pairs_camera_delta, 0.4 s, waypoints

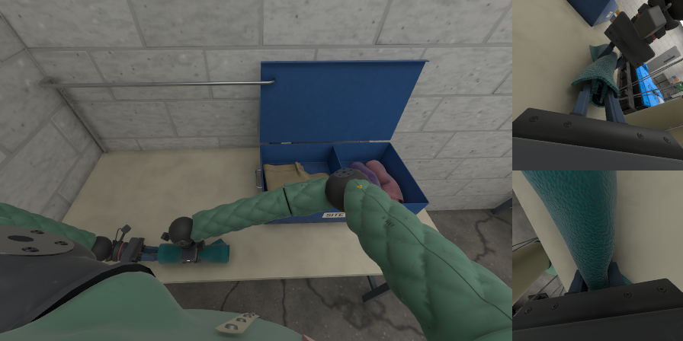R -229 326 833, -1 66 75, -4 -75 66, 28. L -354 314 809, 94 19 28, 20 34 -92, 26. Base. Head 20 49. Camera 861, 0 -65 -76

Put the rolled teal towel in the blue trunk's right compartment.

R: position x=+0 y=+1 z=+1 grip=-3 | L: position x=-45 y=-5 z=-8 grip=-1
